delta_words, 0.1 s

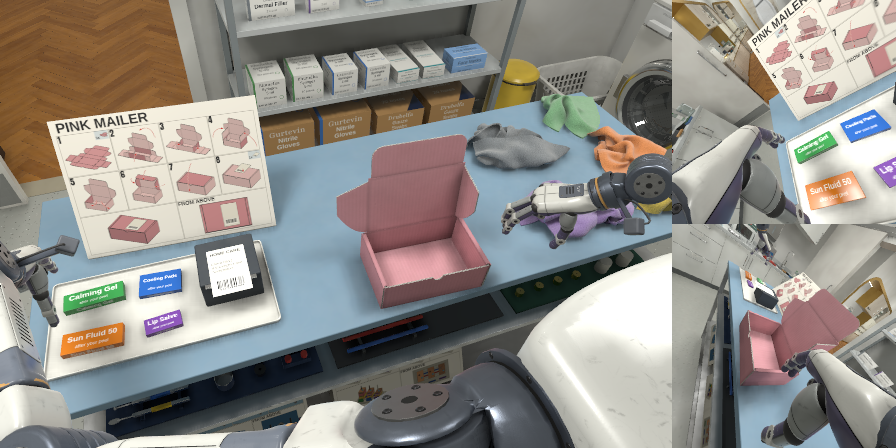R 390 692 612, -16 99 5, -94 -17 31, 80, tips 15 -1 124, 23 95 125, 6 95 125, -10 40 66, -21 39 59. L -485 685 463, 1 100 -2, 45 -2 -89, 96, tips 15 12 123, 24 -105 124, 6 -106 125, -10 -40 66, -21 -39 59. Base. Camera 833, 1 74 68, 100 -1 0

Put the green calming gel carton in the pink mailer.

R left 1t500500500i500500500m500500500r500500500l500501499 L right 0t500500500i500500500m500500500r500500500l500500500 B500521472
